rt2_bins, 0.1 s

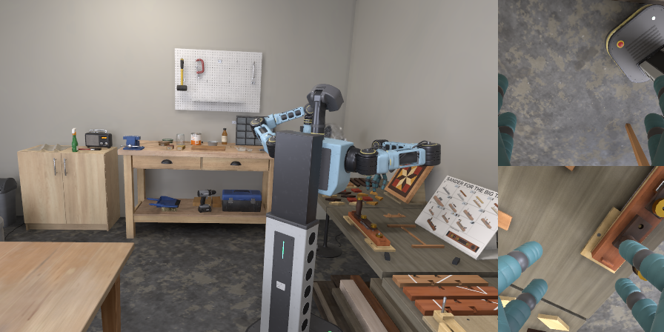R 427 -163 193, 0 1 -100, -98 21 0, 60, tips 18 -38 131, 19 38 131, -19 38 131, -19 -38 131. L 385 242 355, 0 1 -100, -65 -76 -1, 112, tips 18 66 131, 19 -66 131, -19 -66 131, -19 66 131. Base. Camera -1345 -777 660, 75 63 -21, 65 -76 4

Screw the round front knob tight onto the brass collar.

0 129 129 128 128 128 128 117 128 128 128 128 128 128 128 128 128 128 128 128 129 129 127 128 128 128 1 128 128 128 128 128 128 128 128 128 128 128 128 142 143 128
